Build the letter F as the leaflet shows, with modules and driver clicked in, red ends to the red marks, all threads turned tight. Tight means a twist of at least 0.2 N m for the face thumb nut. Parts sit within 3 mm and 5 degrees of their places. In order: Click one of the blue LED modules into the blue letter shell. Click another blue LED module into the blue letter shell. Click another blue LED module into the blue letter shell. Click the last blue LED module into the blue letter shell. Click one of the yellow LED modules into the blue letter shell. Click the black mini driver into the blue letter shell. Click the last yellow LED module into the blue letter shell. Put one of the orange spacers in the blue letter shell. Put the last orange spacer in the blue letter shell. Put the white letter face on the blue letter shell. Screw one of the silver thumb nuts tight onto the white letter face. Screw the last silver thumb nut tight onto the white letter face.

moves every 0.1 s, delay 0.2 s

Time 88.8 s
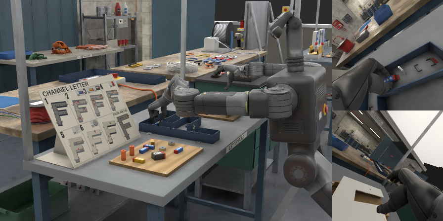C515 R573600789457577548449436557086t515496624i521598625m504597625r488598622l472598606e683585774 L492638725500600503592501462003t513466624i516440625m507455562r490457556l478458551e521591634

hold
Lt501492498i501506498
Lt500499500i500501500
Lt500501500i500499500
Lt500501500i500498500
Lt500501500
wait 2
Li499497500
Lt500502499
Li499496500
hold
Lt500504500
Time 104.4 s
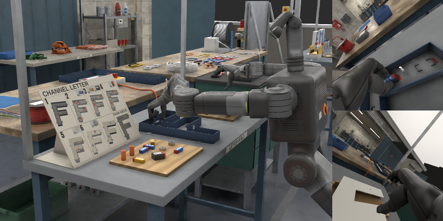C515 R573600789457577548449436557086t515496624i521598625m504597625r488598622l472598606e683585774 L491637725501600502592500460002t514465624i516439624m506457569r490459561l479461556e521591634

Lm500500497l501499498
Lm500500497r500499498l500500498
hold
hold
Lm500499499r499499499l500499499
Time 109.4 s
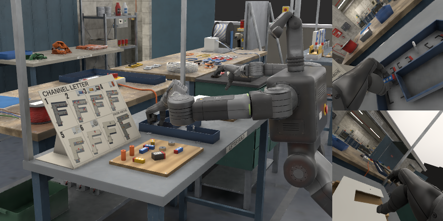C515 R573600789457577548449436558086t515496624i521598625m504597625r488598622l472598606e683585774 L490638707496600502587505451003t513465623i516439624m507455563r490457556l478458551e515593613

L500500499t500501500i500501500
Li500499500
Lt500502500i500499500
Lt500502500i500498500
Li500499500
L501498498t500503501
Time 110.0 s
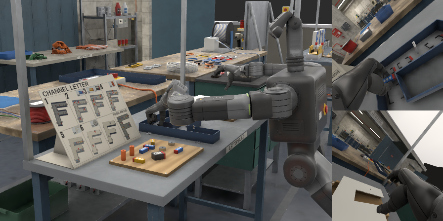C515 R573600790458577548449436558086t515496624i521598625m504597625r488598622l472598606e683585774 L489638707496600502587505451005t513466623i516437625m507455563r490457556l478458551e515593614

L501496498
Lt500503501
Lt501503500i500501500m500501503r500502502l500501502
L500498499t501503500i500499500m500501504r500501504l500501503
Lt501502500m500501508r500503505l501502506
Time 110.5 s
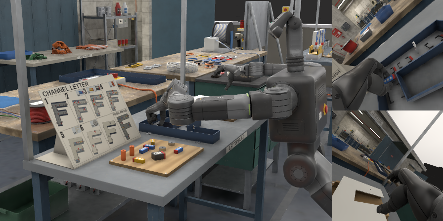C515 R573600789457577548449436558086t515496624i521598625m504597625r488598622l472598606e683585774 L490638706496600502587505451009t513469624i516436625m507455563r490458556l478458551e515593613

Lm500500505r500501506l501501503
Lt501501500l501502503
L500499499500501500500t501498500i500501500m500500505r500500505l501501504
L500499500501503501500t501496500i500503500r500500503
L499498500501505501500l500500502
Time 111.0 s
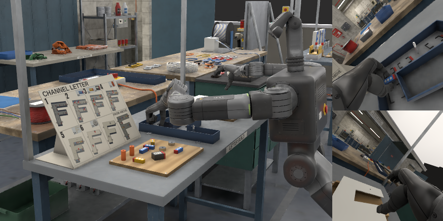C515 R573600789457577548449436558086t515496624i521598625m504597625r488598622l472598606e683585774 L490638707496600502587505451011t515471624i516435625m507456571r490460564l479461558e515593613

Lt500497500i500503500
L500498499500502500500t500497500i500503500
L500499498i500504500
Lt500499500i500501500
Lt501494498i501506498m500500498r500500499l500500499
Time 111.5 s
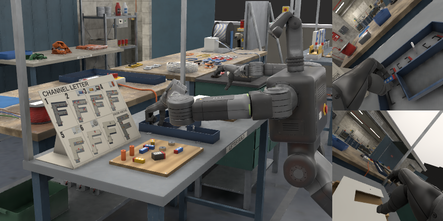C515 R573600789457577548449436558086t515496624i521598625m504597625r488598622l472598606e683585774 L489637707495600503584506446005t515467624i516438625m507456575r490460566l479461560e515593612

Lt501489496i502511496m500500497r500500497l501500497
L501497499t501487496i502512496m500500497
L500495499t501487496i502512496m500500497r500500497l501499497
L499493500500499500500m500500497r500500497
L496494501m500500497r500500497l500500498
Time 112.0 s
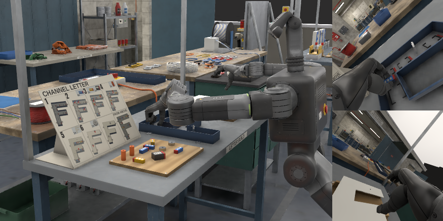C515 R573600789458577548449436558086t515496624i521598625m504597625r488598622l472598606e683585774 L489637707495600503584506446003t515466624i516440625m507456572r490460563l479461557e515593612

L492495505500498500500m500500497r500500497l500500498e501494508
L488497507501497500500
L488498507501496500500m500500497r500499497l500499498
L490500504
L495499502500499500500m500500497l500499498
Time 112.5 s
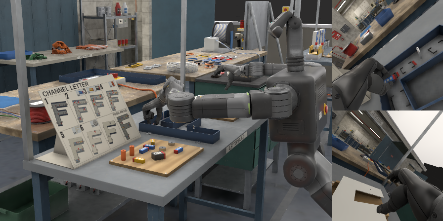C515 R573600790457577548449436558086t515496624i521598625m504597625r488598622l472598606e683585774 L485635709495600503586506450003t515466624i516440625m507456567r490460559l479460554e515591615

Lm500500497r500499499
hold
hold
L501501498501499500500m500499500r499499499l500499499
L501503498501498500500
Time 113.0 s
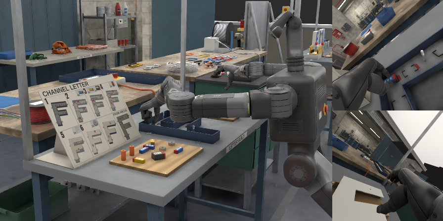C515 R573600789457577548449436558086t515496624i521598625m504597625r488598622l472598606e683585774 L483635710495600503587506451003t515466624i516440625m507456563r490459557l478459551e516591617

L501504498
L501503498500499500500
L500501498
L499500499
L499500500
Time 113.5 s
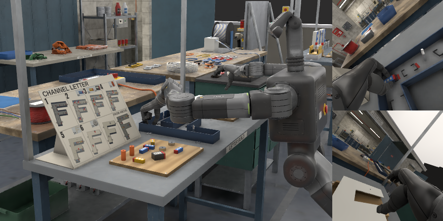C515 R573600790457577548449436558086t515496624i521598625m504597625r488598622l472598606e683585774 L483637710495600503588506453003t515466624i516440625m507455563r490458556l478458551e516592617

L500501500
L501501500
L502501499
L501502499
L500502498
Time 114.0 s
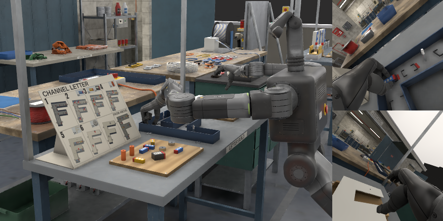C515 R573600789457577548449436557086t515496624i521598625m504597625r488598622l472598606e683585774 L483637710495600503588506453003t515466624i516440625m507455563r490458556l478458551e516593618

L500502498
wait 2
L500505499t504477491i504522491m500500501r500499501l501501501
L500507499t506464481i507534481
L501511499t506460477i503538476
L501514500t505460477m500500499r500500499l500499500
L499516498
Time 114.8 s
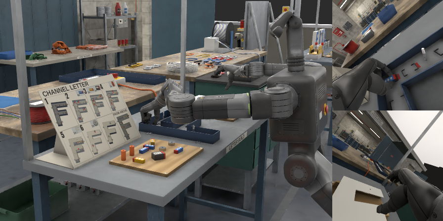C515 R573600789457577548449436557086t515496624i521598625m504597625r488598622l472598606e682585774 L483638710495600504588506453002t517465624i524441625m507455564r490457557l478459551e516593617

L498519497t508462478
L498520497
hold
L497520497
hold
